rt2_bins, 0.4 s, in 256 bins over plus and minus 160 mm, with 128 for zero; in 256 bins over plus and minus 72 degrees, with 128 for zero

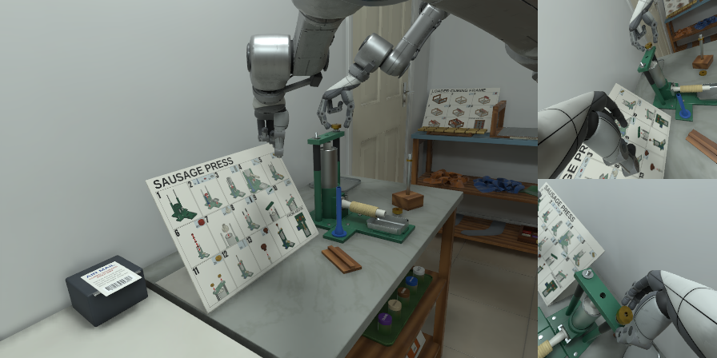R 643 -56 1034, 0 -2 -100, 94 34 -1, 40, tips 14 22 134, 26 78 136, 7 79 136, -10 43 69. L 593 302 1023, 0 -1 -100, -71 71 0, 19, tips 16 -26 122, 17 -75 124, 7 -47 80, -11 -44 71. Base. Camera 109 899 1202, 63 -72 -30, -77 -64 -7

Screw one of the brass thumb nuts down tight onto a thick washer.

0 128 128 128 128 128 172 161 128 129 128 128 128 128 128 128 128 128 128 129 128 128 128 128 128 128 206 128 128 128 128 128 128 128 128 128 128 128 128 128 128 128
